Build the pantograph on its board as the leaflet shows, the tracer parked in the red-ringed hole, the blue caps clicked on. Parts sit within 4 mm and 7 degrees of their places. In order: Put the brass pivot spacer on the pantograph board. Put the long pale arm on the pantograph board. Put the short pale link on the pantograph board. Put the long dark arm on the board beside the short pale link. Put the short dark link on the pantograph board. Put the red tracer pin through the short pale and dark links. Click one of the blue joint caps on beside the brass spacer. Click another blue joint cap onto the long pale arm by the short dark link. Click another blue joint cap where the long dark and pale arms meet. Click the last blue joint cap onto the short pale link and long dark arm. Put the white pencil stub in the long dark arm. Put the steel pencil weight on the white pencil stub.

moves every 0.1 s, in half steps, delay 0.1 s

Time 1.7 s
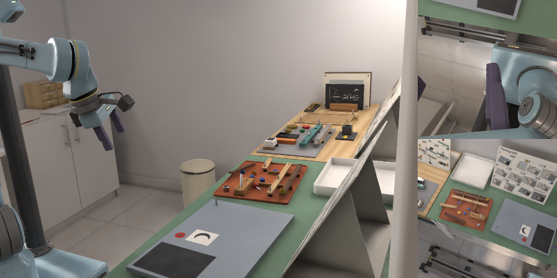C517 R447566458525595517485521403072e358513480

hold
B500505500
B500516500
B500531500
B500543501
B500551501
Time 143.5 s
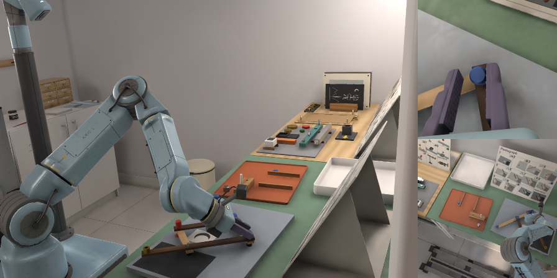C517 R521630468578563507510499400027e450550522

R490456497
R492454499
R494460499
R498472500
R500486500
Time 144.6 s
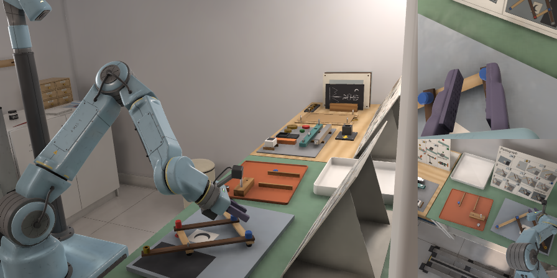C517 R519618467578563507510499400027e441539519

B501538500
B501549500
B501552500
B501550500
B500541500
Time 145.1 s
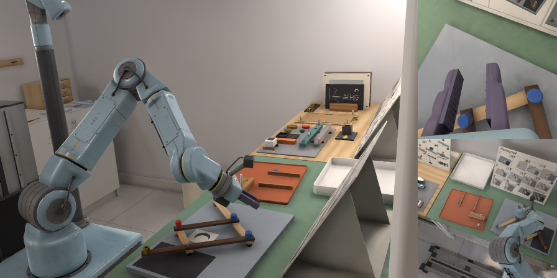C517 R529618486578563507510499400027e451539537

B501528500
B501512500
hold
hold
hold
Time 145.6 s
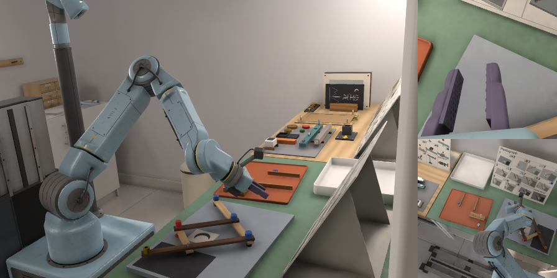C517 R534618497578563507509499400027e457539549

hold
hold
hold
R507496523500494502500
R513494549498486504500
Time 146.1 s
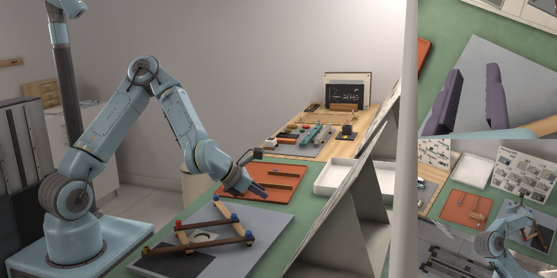C517 R535618497577563507510499400027e456539548

R520494576499478506500
R526494594499472506500
R527498602497468508500e487500513
R527502600497466508500e495506513
R525506598497464508500e503510510
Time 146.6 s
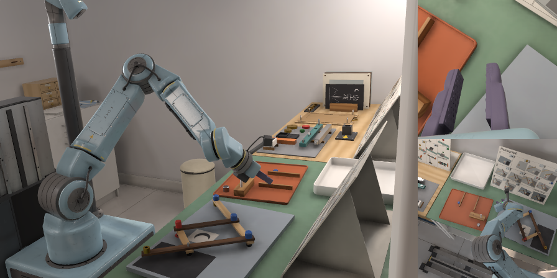C517 R541617520569568524534499406027e452538551

R525508596497464508500
R524510594495466509500
R524512594495466509500
R522512594495464509500
R524514594495464507500e524532515
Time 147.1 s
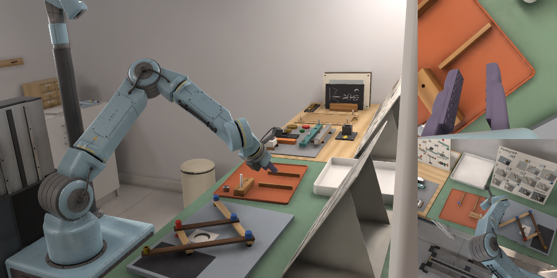C517 R548620546552575541563499422027e454542554

R524516594495464507500e526540519
R525520596495466507500
R524522594492468505500
R525526596492468505500
R521526580494474505500
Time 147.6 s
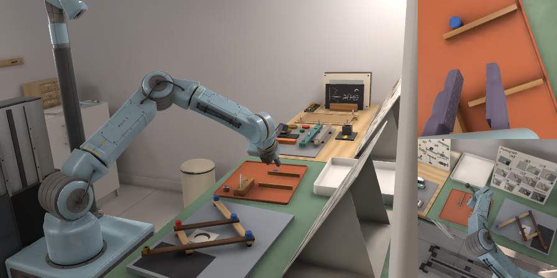C517 R554625572533580550584499446027e462552558

R517522561498482502500
R511514541498488500500
R507510523498492500500
R503504510
R502502504
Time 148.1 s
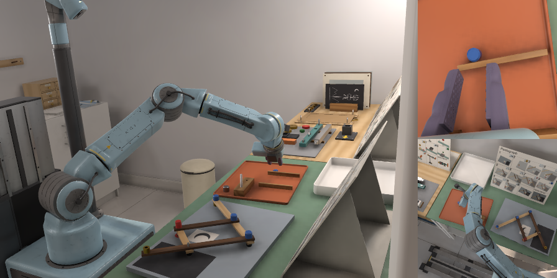C517 R558630585524583551591500458027e468562560

hold
hold
R500500500
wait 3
R498500498
hold
hold
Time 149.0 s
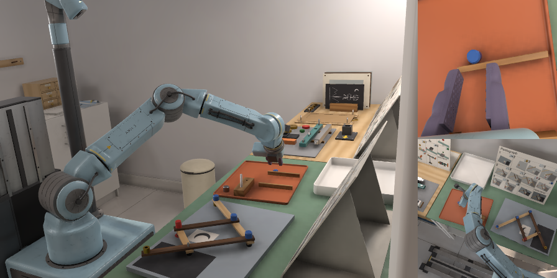C517 R558630585524582551591500458027e468563560

hold
R502514514502498500500e503516510
R501530526
R501536530
R502532522
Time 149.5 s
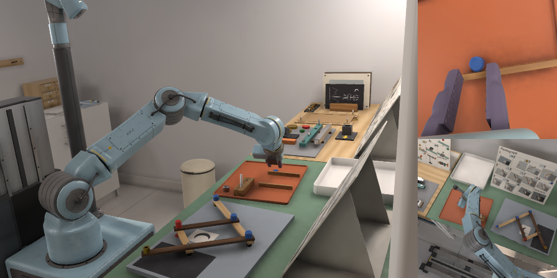C517 R558634589523582552591500459027e468565562

R502524514
R499516506
R498506502
hold
hold
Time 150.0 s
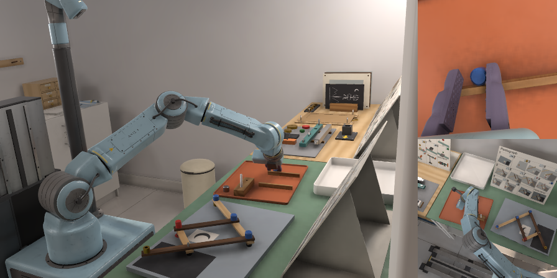C517 R558639591524582552591500459027e469569564

R500498500500498500483
hold
hold
hold
hold
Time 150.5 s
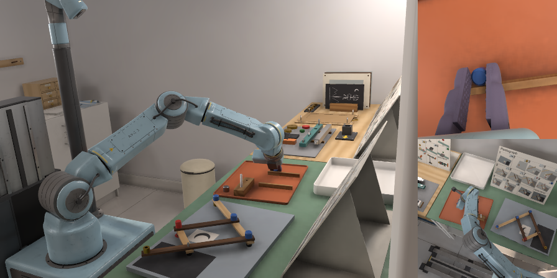C517 R558639591523582553592500460017e469569564

hold
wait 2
R500484500
R500464500
R498442500
R500434500
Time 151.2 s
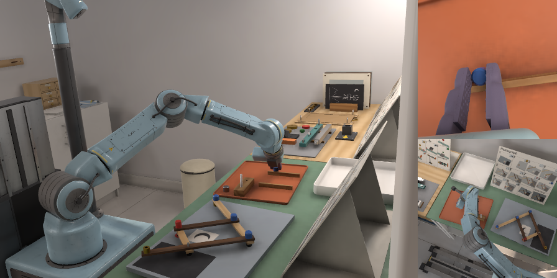C517 R558635591523582553592500460017e469567563

R500432500
R500436498e489478493
R500450498
R500470500
R500486500
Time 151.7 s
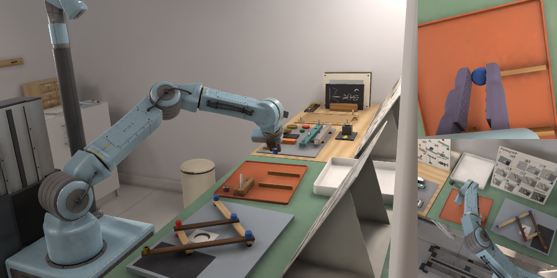C517 R558619591523582552592500460017e466560561

R500494500
hold
hold
B500499500
B500494500
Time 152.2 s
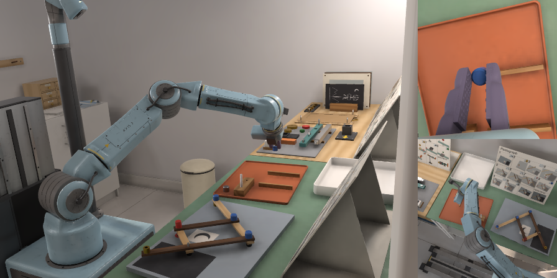C517 R558617591523582552592500460017e466560560

B500485500
B499474500
B499464500
B499455500
B499448499
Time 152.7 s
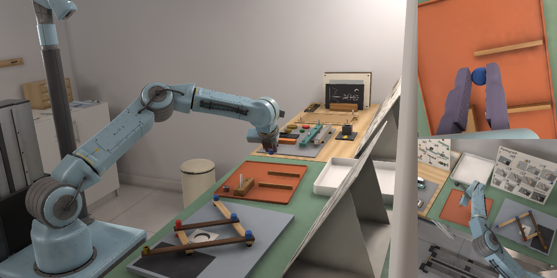C517 R552617580523582552592500460017e461560551

B499442499
B499439500
R498500502 B499436500
B499435500
B499436500
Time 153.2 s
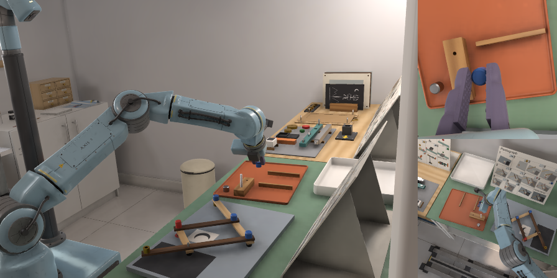C517 R537617551523582552591500460017e447560523

B499440500
B499445499
B499451499
B499459500
B499468500
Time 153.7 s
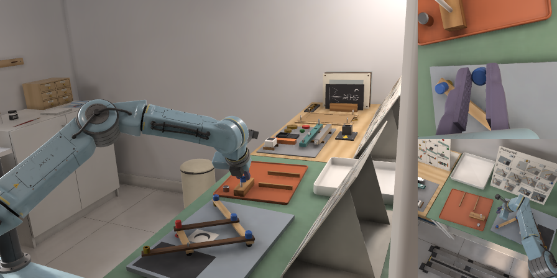C517 R523616523523582553591500459017e432560495

B500478500
B500489500
hold
hold
hold
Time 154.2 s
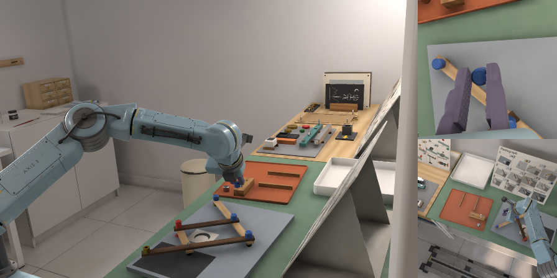C517 R520617516523582552591500459017e427560486

hold
hold
R488496481500502500500
R473492459500506500500
R459490438500510500500
R449494425500512502500
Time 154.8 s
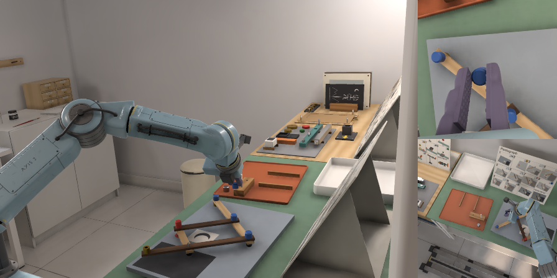C517 R517616512525582552591500458017e424556485

R442498416500514502500e454442485
R444502414500516500500e456450485
R442506414500516500500e462452480
R442508412500516502500e465454476
R444512414500516502500
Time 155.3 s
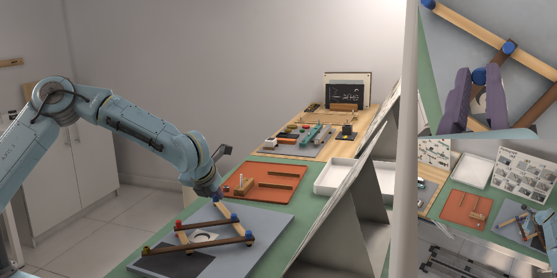C517 R502615490531581549584500446017e413540480

R444514414498516502500
R444516414498516500500
R447520417500514500500
R454522431500510502500e495484476
R464520446500508502500e498492484
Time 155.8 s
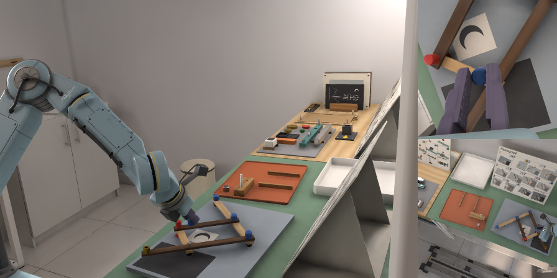C517 R487619467538581544575501434017e406530472

R476514466500506500500e501494490
R488508479e501496494
R495504489
R497502494
hold
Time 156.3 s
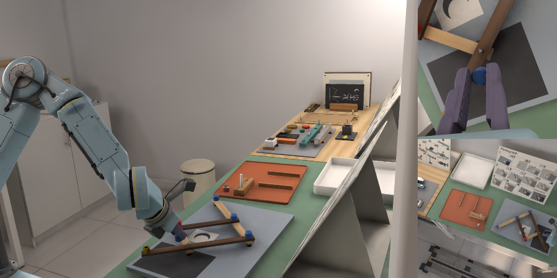C517 R481622458539581543573501431017e407529469

R500500500
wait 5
R500500502
hold
hold
hold
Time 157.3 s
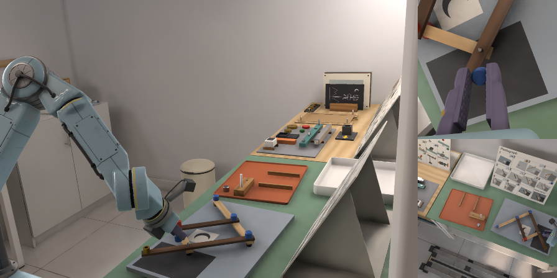C517 R481622458539581543573501431017e407529469

R516506518498502500500
R528514533
R523520530498502500500
R514518515
R505512506
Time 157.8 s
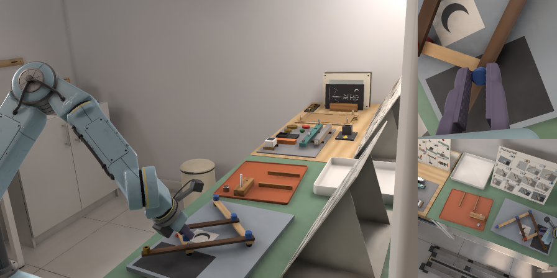C517 R485626463540582541571500430017e408533473

R502508502
hold
hold
hold
R498504500
R498508500
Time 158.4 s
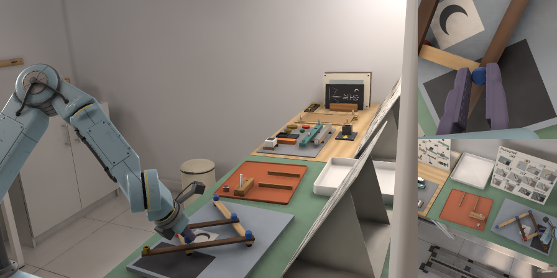C517 R486627463540582541572500430017e410534474

R498512498
R500514498
R500514500
R500514500
R500514500
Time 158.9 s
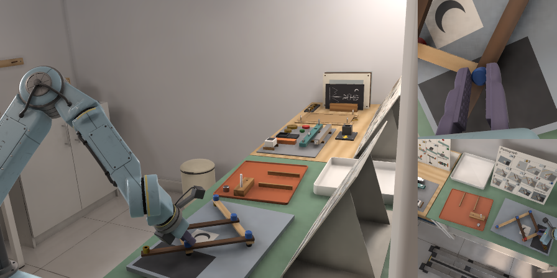C517 R485630463540582541571500430017e411535475

hold
hold
R500502502
R500494502
R500492500
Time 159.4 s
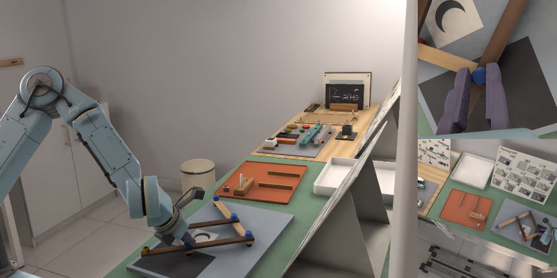C517 R485630463540582542571501430017e412535475

R500492500
hold
hold
hold
R500504500
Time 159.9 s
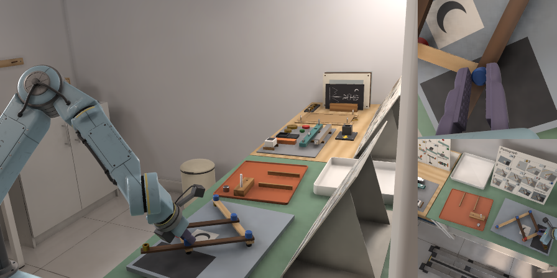C517 R485629463540582541572500430017e411535475

R500506500
R500506500
hold
hold
hold
R500500500500500500510
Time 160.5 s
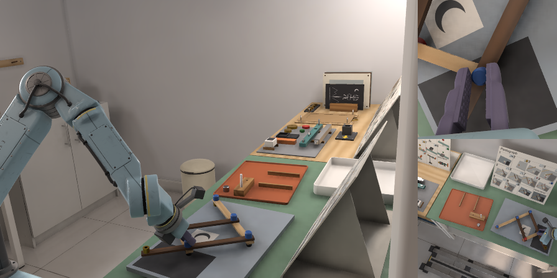C517 R485630463540582541572500430017e411535475

hold
hold
hold
hold
hold
R497478494
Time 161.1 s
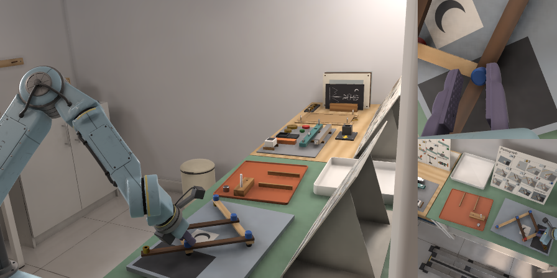C517 R485630463540582541572500430027e411535475

R497456494e475476489
R506448521502500498500e468480502
R522452556504500496497e470492515
R533464577506500495500e479506528
R538476588506500495496
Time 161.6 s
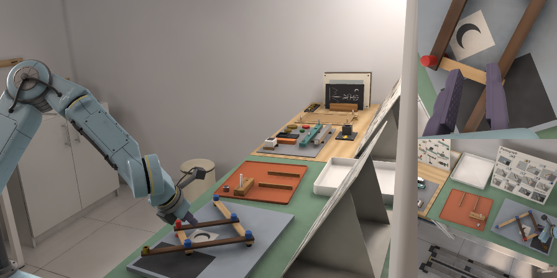C517 R488619470542580543572500430024e405531475

R541486594506500495500
R539488594505500493500
R540492592507502493500
R541496596507502491496e503540544
R541498594507500493500e505544544
